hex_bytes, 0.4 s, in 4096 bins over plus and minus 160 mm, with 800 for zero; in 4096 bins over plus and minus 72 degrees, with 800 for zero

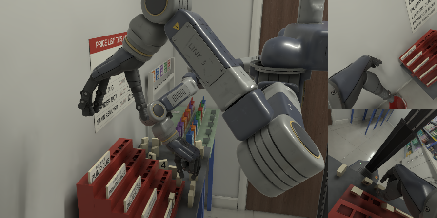R 77 516 941, -1 100 1, 97 1 -24, 11, tips 15 29 125, 15 65 125, 6 43 70, -10 41 63, -22 40 58. L -93 199 627, 0 100 0, 92 0 -39, 96, tips 15 12 123, 21 -106 124, 4 -106 125, -13 -107 122, -28 -104 102. Base. Camera 610, 0 30 96, 100 0 0

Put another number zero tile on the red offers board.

6EA8C987A7EB7F77F4E328008008008008008007FE7FE81F800800810800800800800800800800800800000800800800800800800800800800800800800800800800800800800
